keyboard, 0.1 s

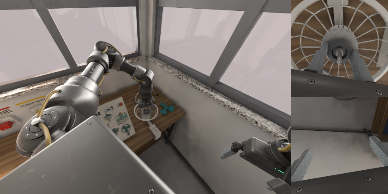R 312 373 57, 0 100 0, -77 0 64, 110. L 5 589 449, 0 100 0, -95 0 -31, 43. Base. Head 40 45. Camera 709, 0 70 71, 100 0 0

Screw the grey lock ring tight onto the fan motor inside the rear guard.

L> z13
